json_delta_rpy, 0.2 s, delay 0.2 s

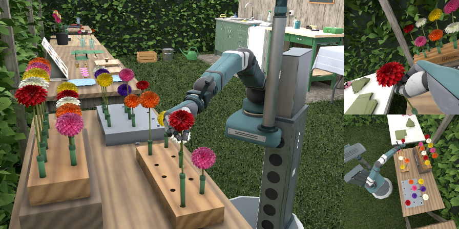R -36 845 223, -64 66 -41, 73 68 -6, 0, tips 15 40 125, 16 55 126, 7 44 68. Base. Camera -477 1546 581, 53 -78 -34, -83 -56 1

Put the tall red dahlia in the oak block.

{"arm": {"grip": 0.01}}
